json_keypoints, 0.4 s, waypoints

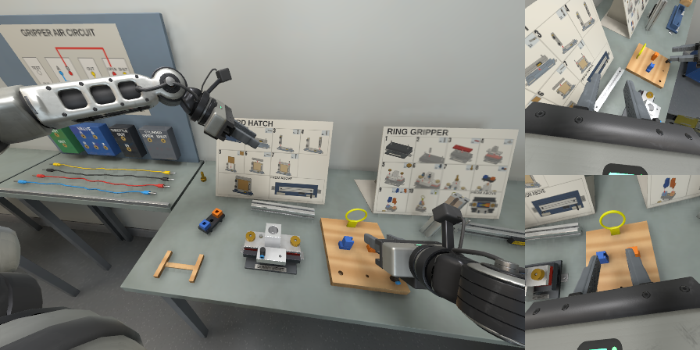R 431 -130 133, 72 25 -65, 34 -94 0, 40. L 497 218 288, 44 -65 -62, -83 -56 0, 38. Base. Head 22 38. Camera 120 33 493, 73 30 -61, 38 -92 0
{"right": {"points": [345.0, -160.2, 210.5, 420.8, -101.1, 132.5, 441.1, -158.0, 132.6]}, "left": {"points": [444.4, 296.1, 361.8, 473.4, 201.8, 287.6, 521.0, 234.0, 287.6]}, "base": [0.0, 0.0, 0.000], "head": [0.392, 0.658]}

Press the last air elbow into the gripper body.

{"right": {"points": [325.4, -221.9, 152.8, 407.4, -166.9, 78.1, 423.9, -225.1, 78.0]}, "left": {"points": [444.3, 296.1, 361.8, 473.3, 201.9, 287.6, 521.0, 234.1, 287.6]}, "base": [-0.2, 0.0, 0.000]}
